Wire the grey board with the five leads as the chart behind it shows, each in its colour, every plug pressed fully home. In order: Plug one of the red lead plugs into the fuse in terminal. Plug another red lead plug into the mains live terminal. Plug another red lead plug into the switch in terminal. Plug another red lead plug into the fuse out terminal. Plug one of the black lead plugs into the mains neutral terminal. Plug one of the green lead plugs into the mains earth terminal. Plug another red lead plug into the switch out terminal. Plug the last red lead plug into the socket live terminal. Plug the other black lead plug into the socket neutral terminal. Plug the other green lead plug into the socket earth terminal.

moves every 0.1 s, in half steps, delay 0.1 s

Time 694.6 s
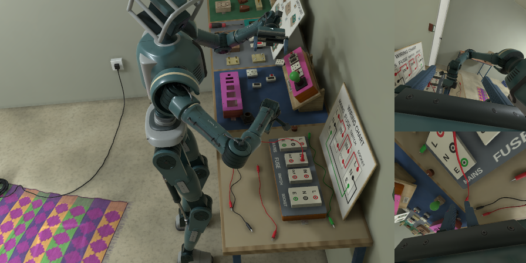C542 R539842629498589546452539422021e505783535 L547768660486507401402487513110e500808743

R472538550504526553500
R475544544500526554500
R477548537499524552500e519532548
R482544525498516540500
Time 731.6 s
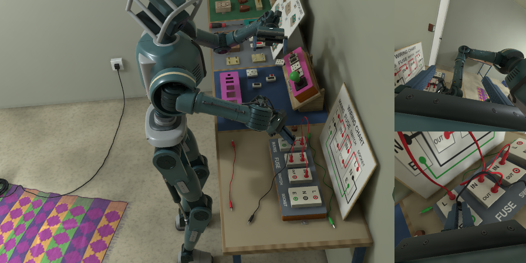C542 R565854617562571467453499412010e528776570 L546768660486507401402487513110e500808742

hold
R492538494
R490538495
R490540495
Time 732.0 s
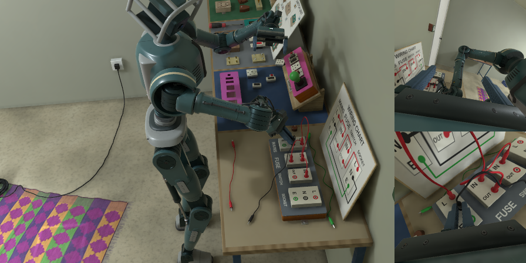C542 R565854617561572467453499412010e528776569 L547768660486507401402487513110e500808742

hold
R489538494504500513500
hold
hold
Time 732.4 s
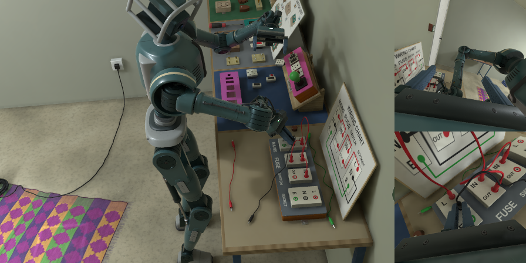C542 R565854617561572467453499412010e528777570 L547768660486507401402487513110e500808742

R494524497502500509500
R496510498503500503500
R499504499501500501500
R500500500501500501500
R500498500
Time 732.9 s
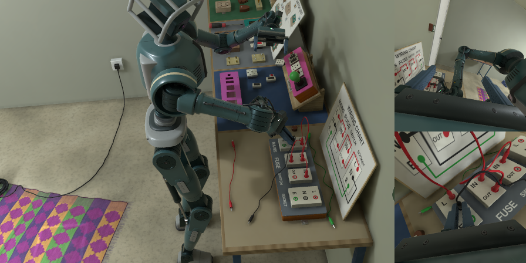C542 R565854617562572467453500412010e527777569 L547768660486507401402487513110e500808742

hold
hold
R494502508500500500516
R486504515
R487504512
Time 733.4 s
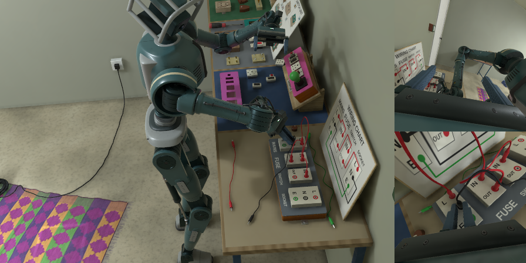C542 R564855618562572467453500412018e527777569 L547768660486507401402487513110e500808742

R491498505
R482484510e504490507
R468466521e507482510
R456438526e508472509
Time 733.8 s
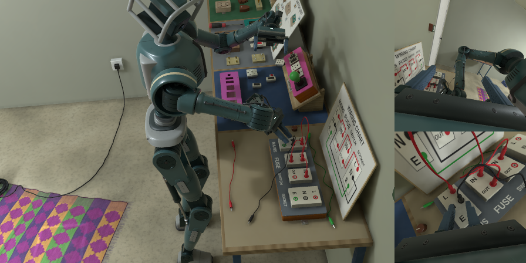C542 R561852620561572467453500412026e528777571 L547768660486507401402487513110e500808742

R453416526e508462506
R470408511499498501500e505454493
R490408492494494505500e500446479
R504414469482480516500e494432460
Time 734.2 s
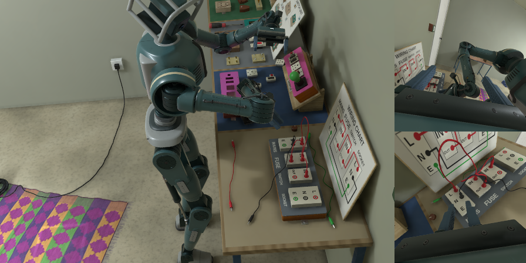C542 R553834623562572468455499411026e529769571 L547768660486507401402487513110e500808742

R511424450470466527500e483422445
R518442433467460532500e471428429
R522456423467456532500e461440427
R526472415467456529500e456454427
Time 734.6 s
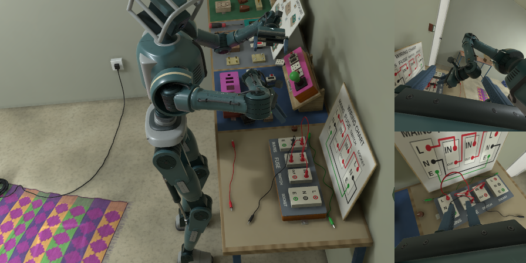C542 R556818611556576467482472406026e526753560 L547768660486507401402487513110e500808742

R529482409469456531500e450464427
R532490407469454531500
R532498404470454530500
R533506403472454531500
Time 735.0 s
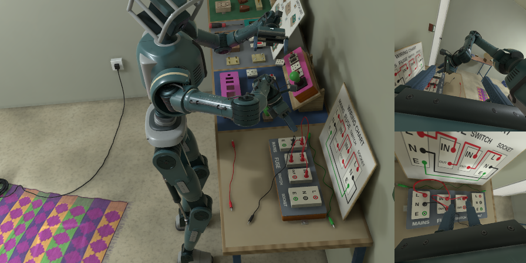C542 R563815591550580466523450416026e515745543 L547768660486507401402487513110e500808742

R535512401472452531500e458492460
R533518403472452531500e462508461
R532522401474452531500e465522464
R533530400474452531500e472522472
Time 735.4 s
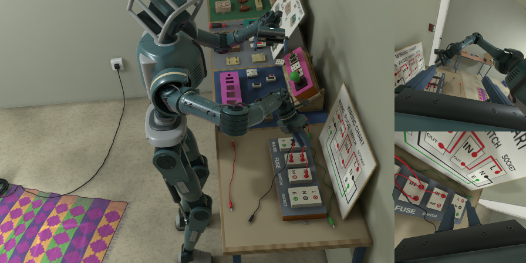C542 R570817572544583466557445439026e505745533 L547768660486507401402487513110e500808742

R535534404474450531500e480530478
R534540407477450531500
R533546408479450530500
R531552412479448530500e506530500
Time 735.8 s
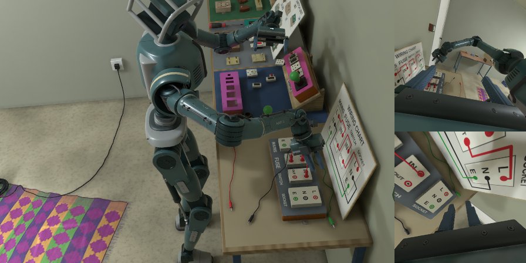C542 R579826548536587465588456481026e501751528 L547768660486507401402487513110e500808743

R530556419480448532500
R529564425480448532500
R529570433481448533500
R524580449483448532500
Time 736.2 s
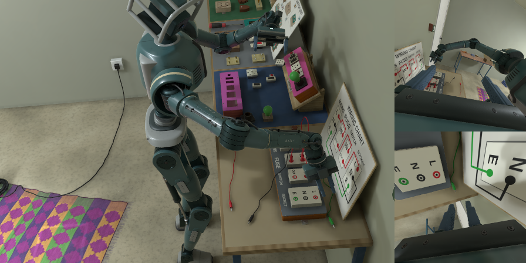C542 R586840530528589465595479523026e504757530 L547768660486507401402487513110e500808743

R520586463486450529500
R512578481489464521500
R507558499495480510500
R504530504498492504500
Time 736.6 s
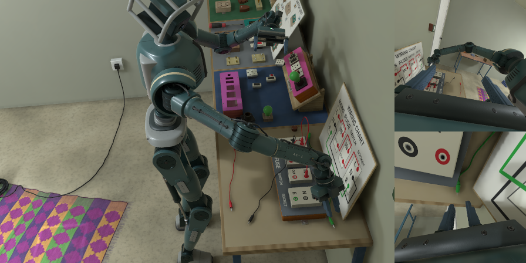C542 R590857523523591464585499552026e512768538 L547768660486507401402487513110e500808743

hold
hold
hold
R498526504500498500500
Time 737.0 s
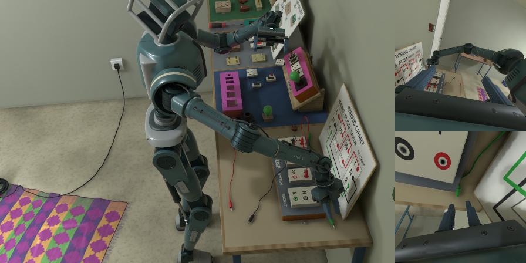C542 R591859524522591464584500554026e513771540 L547768660486507401402487513110e500808743

R500550508501496501500
R500550508
R500536506
R500524506
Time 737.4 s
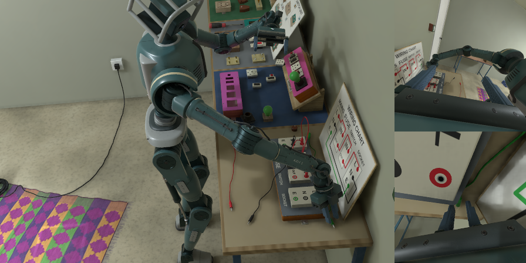C542 R590867525522591465583501555026e515776543 L547768660486507401402487513110e500808742

R501514504
R501506501
R500504500
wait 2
R500504500500500500474e504496504
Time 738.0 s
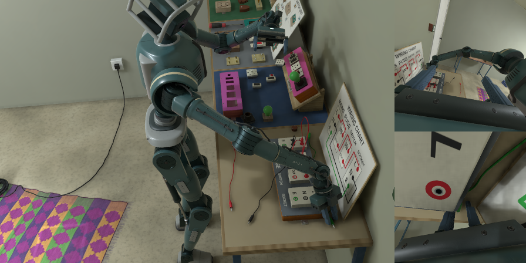C542 R590871526523591465584500555025e515779545 L547768660486507401402487513110e500808742

hold
R500502500
R500502500
hold
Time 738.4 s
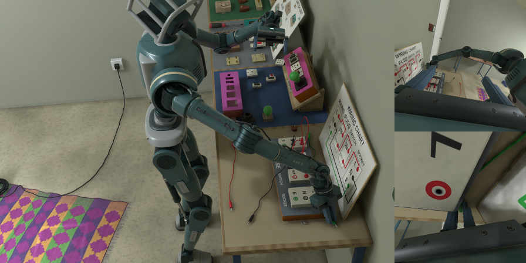C542 R590871525523591465584500555012e515778545 L547768660486507401402487513110e500808742

hold
hold
hold
R501478504
R502450509
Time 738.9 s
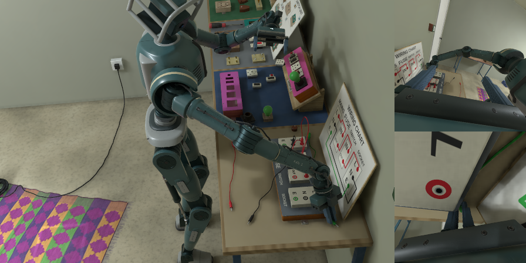C542 R590870525523591465584500555010e516778545 L547768660486507401402487513110e500808742

R505414517
R504390531504504496500
R506386551515518484500e474424462
R507396567526530472500
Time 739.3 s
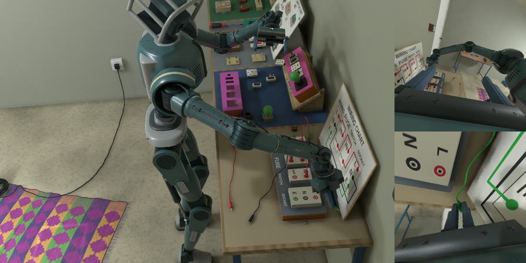C542 R591850531525591467585496553010e513766539 L547768660486507401402487513110e500808742

R503406581534536466500
R500416589539540465500
R492430596541540465500
R487444598543538467500e467486476
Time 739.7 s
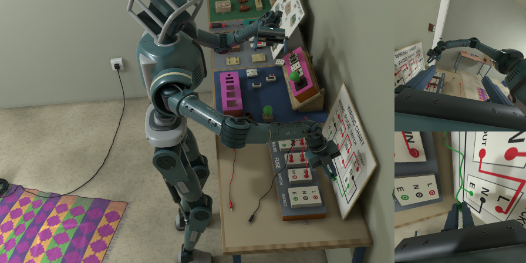C542 R591829549541590482591463521010e505756531 L547768660486507401402487513110e500808742

R481456601545538470500e477492483
R475466604548538473500
R468478602549536474500
R462488599551536476500
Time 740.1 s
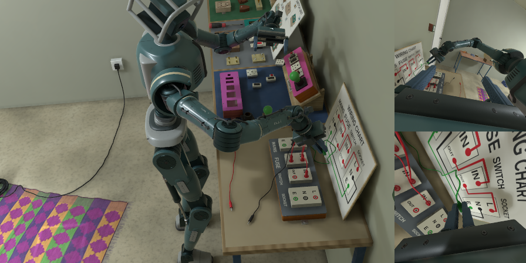C542 R585820572557582498580444479010e499754526 L547768660486507401402487513110e500808742

R458496600552534477500
R454506598553532479500
R447518594556530482500
R444530591559528482500
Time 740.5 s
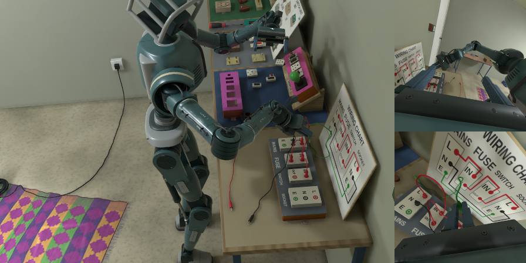C542 R576819591569571511564447443010e497761524 L547768660486507401402487513110e500808742

R443544584559526482500e504568510
R445560577559522485500e501582516
R450580564559520487500e489600521
R458592546554516489500e478600523
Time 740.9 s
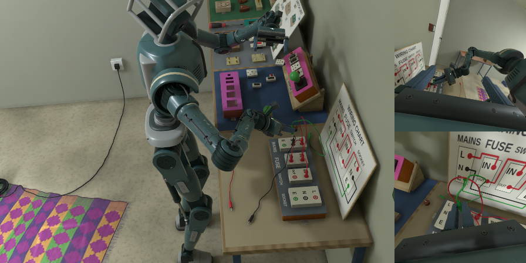C542 R563829610580555525545475414010e497777527 L547768660486507401402487513110e500808742

R472582528536510492500e479574519
R485562513519504497500e488546514
R496532504
hold
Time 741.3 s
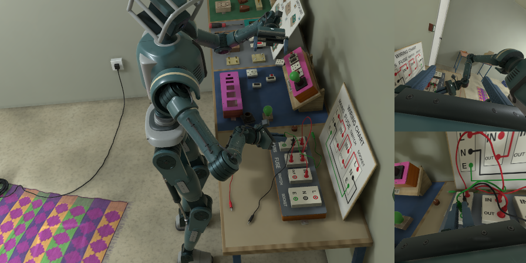C542 R556847617585542532536500407010e493793531 L547768660486507401402487513110e500808742

hold
hold
hold
hold
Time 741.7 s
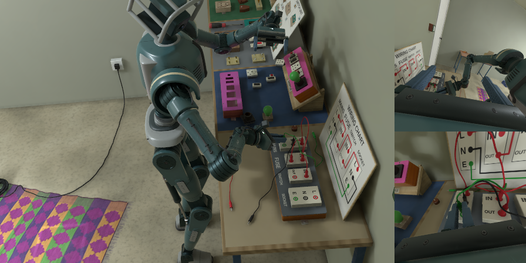C542 R556847617585542533536500407010e493794531 L547768660486507401402487513110e500808742

hold
R501504499501498501500
R503508500504496502500
R503508500
R500510500
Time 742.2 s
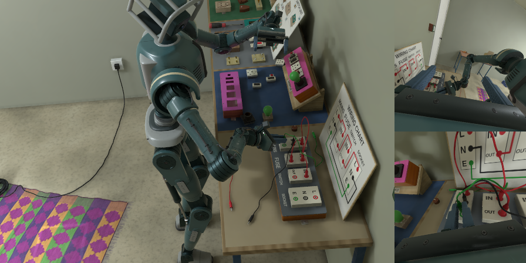C542 R557848617584542534537502407010e493794531 L547768660486507401402487513110e500808742

R500512500
R499512499499500501500
hold
hold
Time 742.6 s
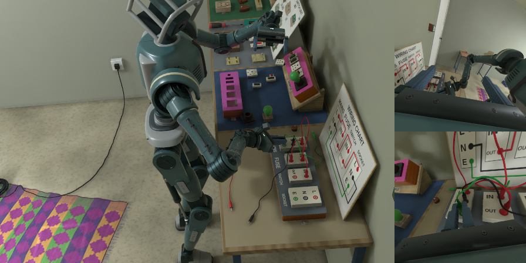C542 R557849617584542535537502407010e493795531 L547768660486507401402487513110e500808742

R497522497500500506500
R496536496500500508500
R493542493498500510500
R490548492497502511500
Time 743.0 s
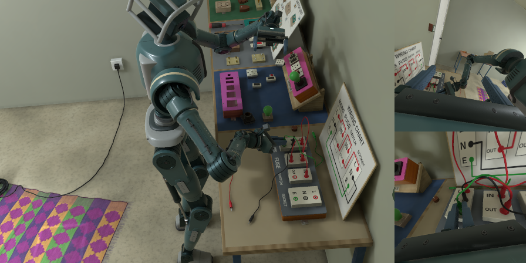C542 R557850617584542535538502407010e492795531 L547768660486507401402487513110e500808742

R490554492495502515500
R489556491
hold
hold
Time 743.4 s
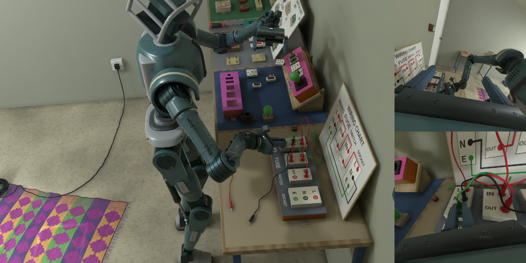C542 R557852617584542535537502407010e492796532 L547768660486507401402487513110e500808742

R493532495497500511500
R497516497497500506500e507494502
R500506500498500504500
R501498501499500501500
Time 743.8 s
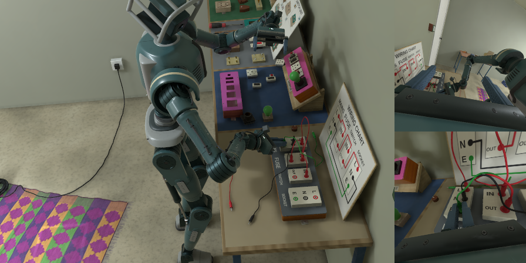C542 R557852617584541535538502407010e492796532 L547768660486507401402487513110e500808742

hold
hold
R495496512499500501511
R492496521
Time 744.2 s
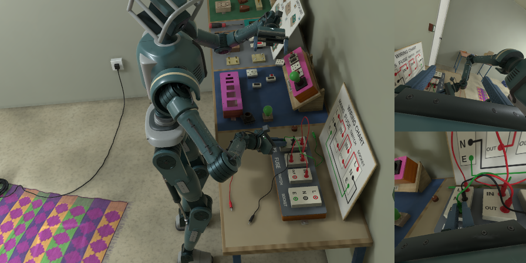C542 R557852617584542535537502407010e492796532 L547768660486507401402487513110e500808742

R489494521
R488492511
R474478504
R458458498
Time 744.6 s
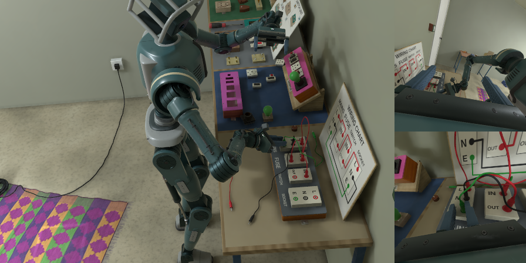C542 R556851618584543533536501407022e493797533 L548768660486507401402487513110e500808742

R445432493
R449420482503500500500e472456460
R460440488515504514500
R468468497528508528500
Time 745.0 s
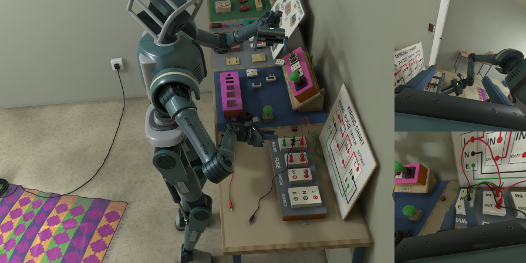C542 R547840617584542535537502407021e488790526 L547768660486507401402487513110e500808743

R470488506538512536500
R468500510540514542500
R465508512540516545500
R462510515539518546500
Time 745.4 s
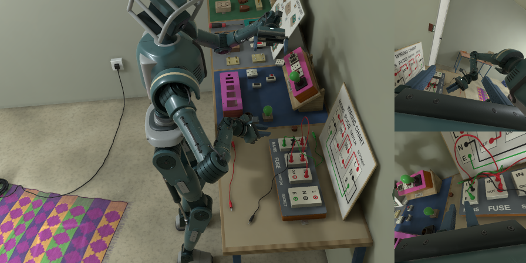C542 R538834616573554541525535410021e484785522 L547768660486507401402487513110e500808742

R461516516537518547500
R462518518537518547500e497490497
R461520519536520549500
R461522519531522550500
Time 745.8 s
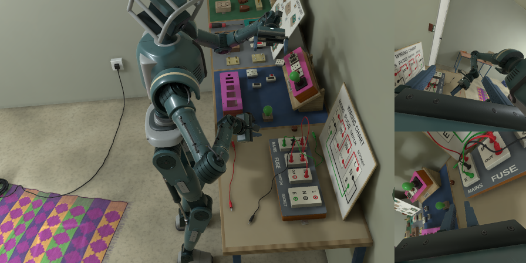C542 R530837620557566549495563422021e483783521 L547768660486507401402487513110e500808742

R462524521529522550500
R462526521527522551500
R462526521526524552500
R461526522523524552500
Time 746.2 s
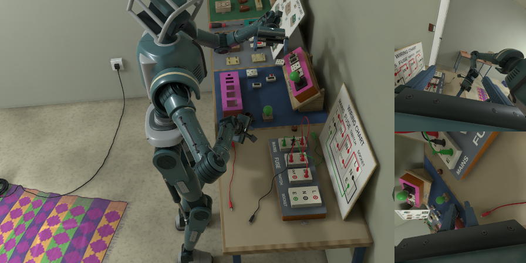C542 R522841624540572556461569439021e483784521 L547768660486507401402487513110e500808742

R462528521521524553500e512508508
R464528519519524553500e512508508
R468528518516524553500e511512509
R466530520516524556500e512512511
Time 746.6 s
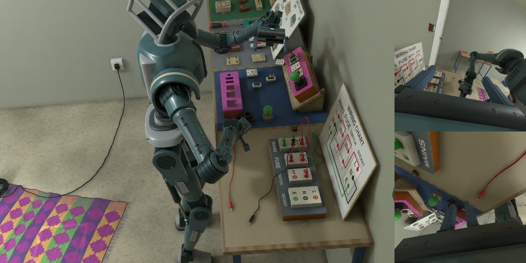C542 R512848629517576563422549462021e485786523 L547768660486507401402487513110e500808742

R469528517513524556500e514512512
R475526514510524553500e514512512
R481524512508518541500
R488518508504512529500
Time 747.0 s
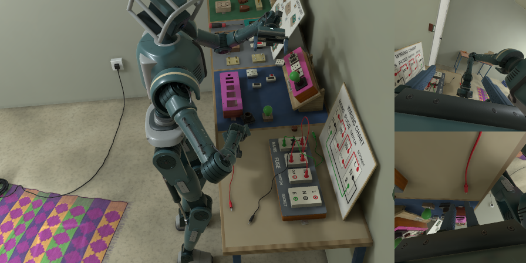C542 R506854632497573568403513482021e488789526 L547768660486507401402487513110e500808742

R496510504502506514500
hold
R500500500
hold
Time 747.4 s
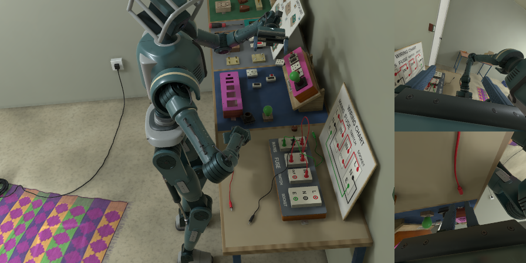C542 R504857633491571570401500488021e489791527 L547768660486507401402487513110e500808742

R499504501
R494526505501498501500
R490546509504496502500
R491546511
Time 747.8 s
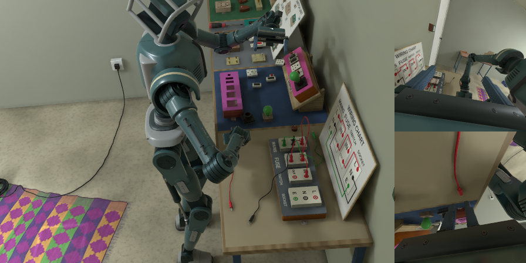C542 R504859634491570570401500487021e489792528 L547768660486507401402487513110e500808742

R494534508
R496522504
R499514501
R499508501
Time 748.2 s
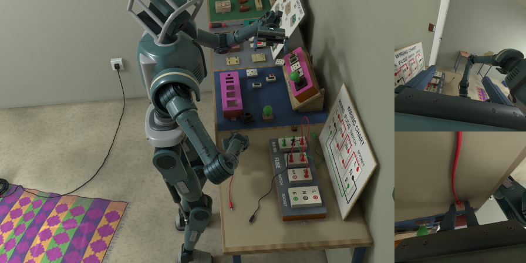C542 R502867636490569571401500486021e489797530 L547768660486507401402487513110e500808742

hold
hold
R499504501499500501479
R499502501
hold
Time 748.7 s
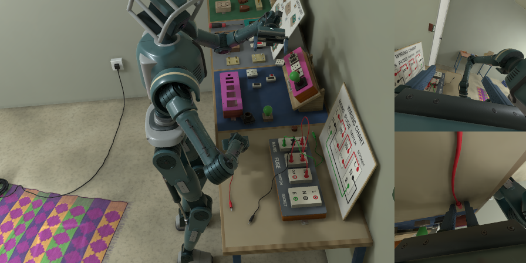C542 R502867636490569571401500486016e489797531 L547768660486507401402487513110e500808742

hold
hold
hold
hold
R506480497
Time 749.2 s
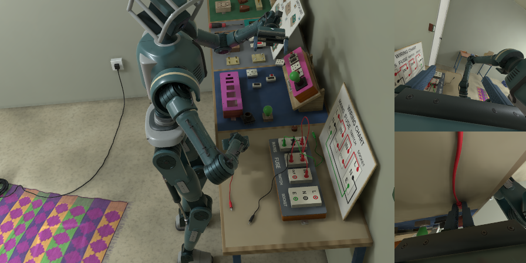C542 R502867636490569571401500486010e489797531 L547768660486507401402487513110e500808742

R516454491499498499500
R541432477489494485500
R566422462476490470500e518442481
R579424450469488466500
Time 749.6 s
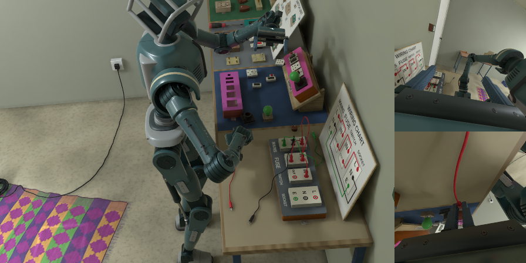C542 R509856632493574566402507482010e490792528 L547768660486507401402487513110e500808742

R585432442468488467500
R587438435465486467500
R590442430462484467500
R589448422459482467500
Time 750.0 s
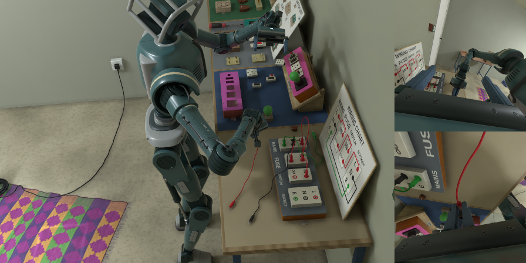C542 R528842619510589545409527468010e494780525 L547768660486507401402487513110e500808742

R586454417456480467500
R579462415455480468500e507464496
R574470412452480468500
R565480411449480471500
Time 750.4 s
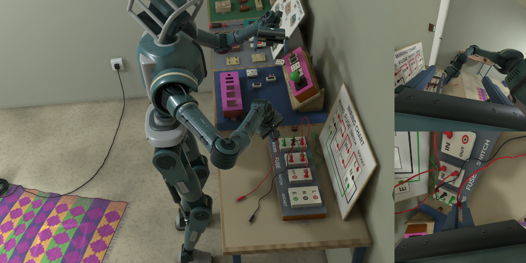C542 R547833600530594517424534444010e495771525 L547768660486507401402487513110e500808742

R554492414448480472500
R541510417446480476500
R532524422445480477500
R520550433443482479500e511516509
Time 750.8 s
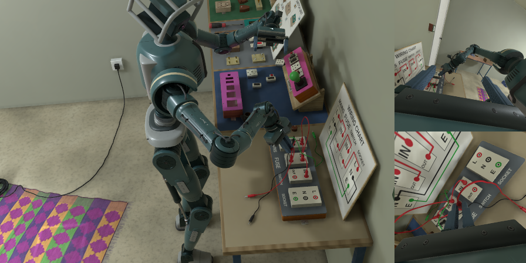C542 R559833582549586487441522422010e495770524 L547768660486507401402487513110e500808742

R510568445446484482500
R504566469462490488500
R499554487482494495500
R497530497494498497500
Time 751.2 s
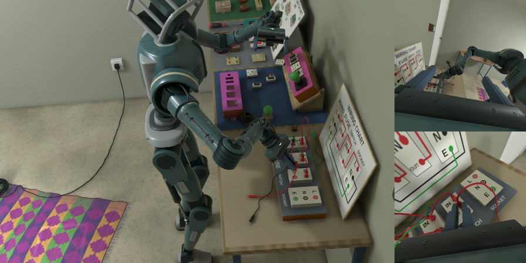C542 R561846572561572466451501413010e498775527 L547768660486507401402487513110e500808742

R499510501499500499500
hold
hold
R500506497503498503500
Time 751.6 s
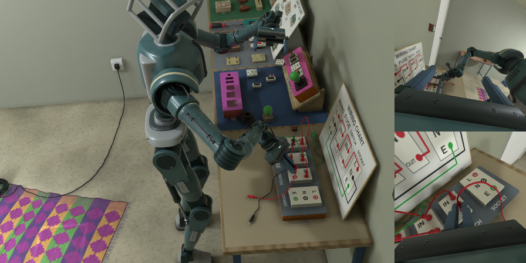C542 R561848572562570465452500413010e499777528 L547768660486507401402487513110e500808742

R500510497504496504500
R499512499
R499512501
R499510501
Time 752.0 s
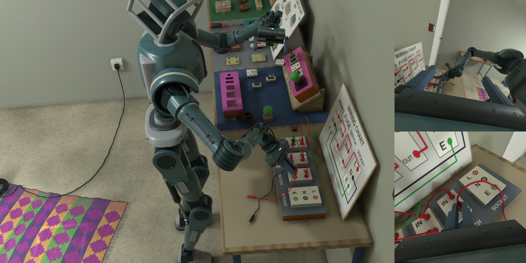C542 R561851572561572468453500412010e498777528 L547768660486507401402487513110e500808742

R500510500501500501500
R500510500
R499506501
hold
hold
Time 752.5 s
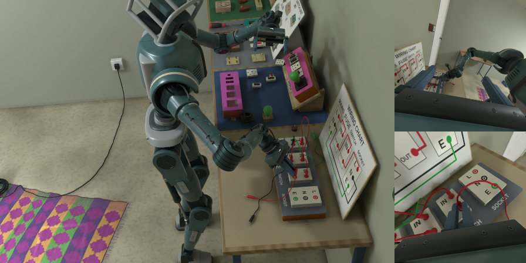C542 R561852572561572468453500412010e498778528 L547768660486507401402487513110e500808742

R497518500501500504500
R493530498501500507500
R490536498502500509500
R489540497
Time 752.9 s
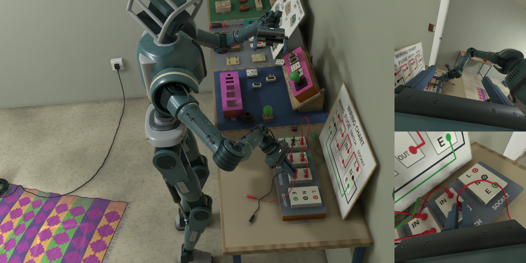C542 R561853572561572467453500412010e499779528 L547768660486507401402487513110e500808742

R489544497502500511500
R486546496
R486540496504500513500
hold
